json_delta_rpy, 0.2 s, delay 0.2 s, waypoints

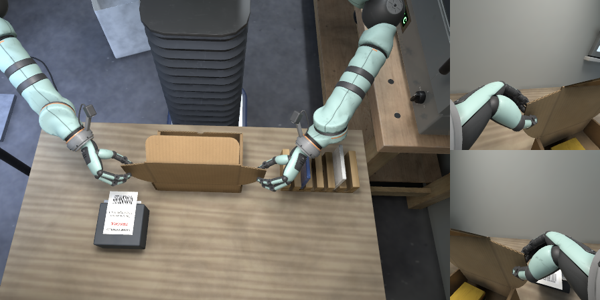R 549 -137 178, -1 82 -57, 100 1 0, 17, tips 12 23 105, 17 53 105, 4 53 105. L 547 195 177, 1 -82 -57, -100 -1 0, 16, tips 13 -25 105, 18 -53 106, 3 -54 105. Camera 822 108 977, -39 -1 -92, -4 100 1

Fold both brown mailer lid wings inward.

{"right": {"position": {"x": 0.2, "y": 3.2, "z": -0.3}, "rotation": {"roll": -0.1, "pitch": 0.3, "yaw": -0.5}, "grip": 0.00, "thumb": {"thumb_x": 0.1, "thumb_y": 9.2, "thumb_z": 0.1}, "index": {"index_x": 0.0, "index_y": -9.2, "index_z": 0.3}, "middle": {"middle_x": 0.0, "middle_y": -9.2, "middle_z": 0.3}}, "left": {"position": {"x": -0.1, "y": -4.1, "z": 0.4}, "rotation": {"roll": 0.2, "pitch": -0.2, "yaw": -0.5}, "grip": 0.00, "thumb": {"thumb_x": 0.1, "thumb_y": -7.9, "thumb_z": 0.0}, "index": {"index_x": 0.0, "index_y": 10.8, "index_z": 0.1}, "middle": {"middle_x": 0.0, "middle_y": 9.2, "middle_z": 0.1}}}
